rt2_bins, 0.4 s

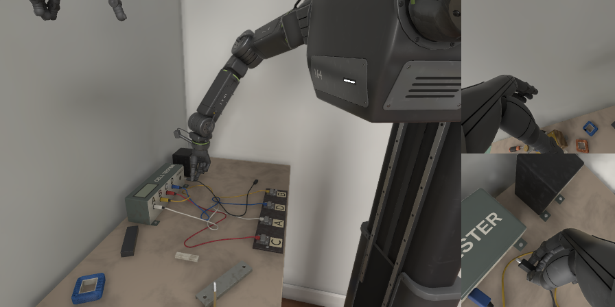R 391 -417 50, 24 49 -84, -21 -82 -54, 5, tips 12 29 105, 20 48 106, 5 46 105, -9 36 47, -18 35 43. L 510 -15 531, 0 0 -100, -100 0 0, 81, tips 13 10 103, 18 -89 104, 3 -90 105, -11 -90 102, -24 -88 86. Base. Camera 336 434 487, -9 -92 -37, -100 9 1

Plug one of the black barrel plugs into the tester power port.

0 138 125 128 129 129 124 255 128 128 128 128 128 128 128 128 128 128 128 128 128 128 128 128 128 128 128 128 128 0 128 128 128 128 128 128 128 128 128 128 128 128 128 128 128 128 128 128
